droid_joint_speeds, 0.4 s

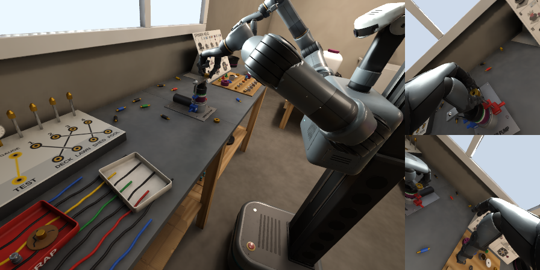R joints 49 101 -8 94 -82 92 -164, 479 -355 295, 0 0 -100, 100 0 0, 96, tips 17 -13 122, 29 106 123, 6 107 125, -18 107 121. L joints 113 39 -86 102 71 -70 83, 582 -117 169, 12 -3 -99, -97 20 -13, 15, tips 19 -28 123, 25 -61 125, 6 -58 124, -14 -43 57. Torso joints 498. Base. Camera 364 735 442, 18 -80 -57, -94 -30 13

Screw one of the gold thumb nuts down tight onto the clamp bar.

[0.00, 0.00, 0.00, 0.00, 0.00, 0.00, 0.00, 0.00, 0.000, 0.000, 0.000, 0.000, 0.000, 0.000, 0.000, 0.000, 0.000, 0.000, 0.000, 0.000, 0.00, 0.00, 0.00, 0.00, 0.00, 0.00, 0.00, 0.80, -0.006, 0.129, 0.071, 0.005, -0.080, 0.038, 0.000, -0.065, 0.038, 0.000, 0.000, 0.000, 0.000, 0.000, 0.000, 0.000]
